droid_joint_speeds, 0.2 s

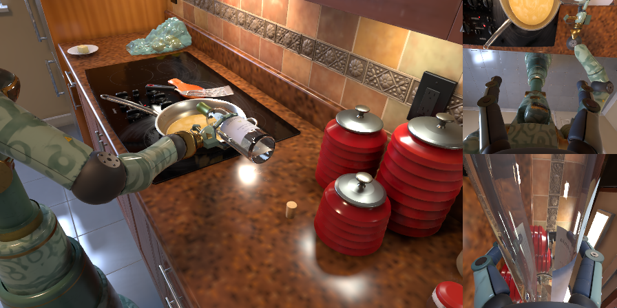R joints 49 39 -78 83 131 49 -69, 552 -170 142, 100 0 0, 0 10 100, 65, tips 0 -39 95, 0 38 97. L joints 141 10 -109 73 -42 97 -32, 358 -12 467, 0 0 -100, 0 -100 0, 83, tips 0 50 96, 0 -49 97. Torso joints 538. Camera 176 -777 586, 42 69 -59, 86 -51 1

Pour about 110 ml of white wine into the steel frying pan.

[0.07, 0.06, -0.02, 0.13, 0.11, 0.04, -0.29, 0.40, 0.000, 0.000, 0.000, 0.000, 0.000, 0.000, 0.00, 0.00, 0.00, 0.00, 0.00, 0.00, 0.00, 0.00, 0.000, 0.000, 0.000, 0.000, 0.000, 0.000, 0.000]
